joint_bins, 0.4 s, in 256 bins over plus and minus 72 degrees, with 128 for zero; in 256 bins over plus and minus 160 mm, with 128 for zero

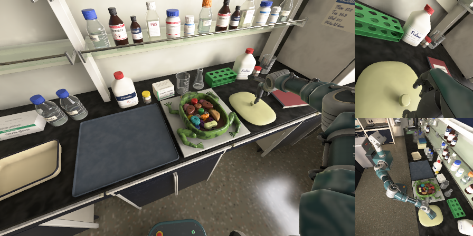R joints 92 49 -124 46 93 -35 35, 690 -521 77, 0 0 -100, 87 -50 0, 33, tips 15 13 124, 15 80 125, 6 43 75, -10 41 66, -21 39 59. Torso joints 687. Base. Head -5 49. Camera 132 -12 605, 65 -5 -76, -8 -100 0

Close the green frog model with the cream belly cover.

127 128 129 127 128 129 128 76 128 132 128 128 124 128 128 128 128 128 128 128 128 128 128 128 128 128 128 128 128
